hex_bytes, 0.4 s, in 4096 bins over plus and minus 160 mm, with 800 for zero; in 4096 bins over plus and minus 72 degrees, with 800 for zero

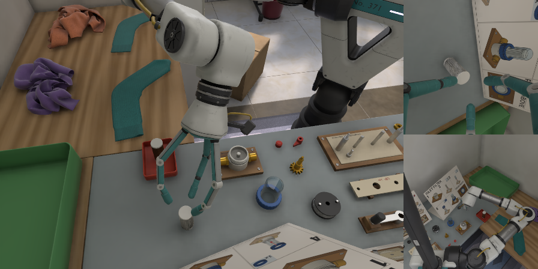R -37 481 204, -25 80 -55, -34 -61 -72, 50, tips 0 -32 200, 27 16 200, -27 15 200. Camera 593, -1 80 61, 100 1 0

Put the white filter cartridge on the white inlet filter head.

8017F7808800800800B68800800800800800800800800800
